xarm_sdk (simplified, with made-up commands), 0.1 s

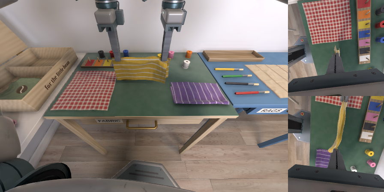R 553 -24 961, 0 0 -100, 99 12 0, 2. L 528 171 961, 0 0 -100, 99 13 0, 2. Base. Camera 133 10 1193, 64 8 -76, 12 -99 0
right.set_servo_cartesian([553.1, -23.9, 961.0, 179.8, 0.0, 97.1])
right.set_gripper_position(15)
left.set_servo_cartesian([528.4, 170.5, 960.7, 179.9, 0.1, 97.4])
left.set_gripper_position(14)
base.move(0.0, 0.0, 0.0)

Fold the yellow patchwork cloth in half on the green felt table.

right.set_servo_cartesian([519.5, -28.5, 967.2, 180.0, 0.1, 97.1])
right.set_gripper_position(0)
left.set_servo_cartesian([494.5, 166.9, 966.8, 180.0, 0.0, 97.4])
left.set_gripper_position(0)
